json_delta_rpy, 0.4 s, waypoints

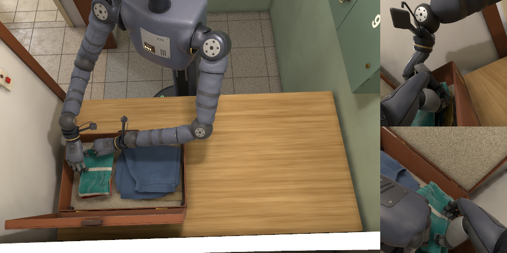R 609 -161 90, 10 10 -99, 87 48 14, 50, tips 15 15 124, 21 79 125, 4 79 125, -13 80 121, -28 82 109. L 523 -155 69, 16 -46 -87, -55 70 -47, 0, tips 16 -37 125, 18 -51 126, 6 -44 71, -10 -40 63, -21 -40 57. Base. Camera 693 432 1402, -31 -16 -94, -42 91 -2

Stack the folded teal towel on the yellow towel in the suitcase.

{"right": {"position": {"x": -0.4, "y": 0.8, "z": -0.6}, "grip": 0.51, "thumb": {"thumb_x": 0.0, "thumb_y": -0.5, "thumb_z": 0.0}, "index": {"index_x": 0.0, "index_y": 0.2, "index_z": -0.3}, "middle": {"middle_x": 0.0, "middle_y": -0.1, "middle_z": 0.0}, "ring": {"ring_x": -0.1, "ring_y": 0.1, "ring_z": 0.0}, "little": {"little_x": 0.1, "little_y": 0.2, "little_z": 0.0}}, "left": {"position": {"x": -4.2, "y": 9.1, "z": 2.0}, "thumb": {"thumb_x": 1.4, "thumb_y": -21.8, "thumb_z": -8.1}, "index": {"index_x": 2.1, "index_y": 18.4, "index_z": -7.9}, "middle": {"middle_x": 0.0, "middle_y": 0.0, "middle_z": -4.2}, "ring": {"ring_x": 0.0, "ring_y": 0.0, "ring_z": -4.0}, "little": {"little_x": -0.3, "little_y": -1.0, "little_z": -3.2}}}
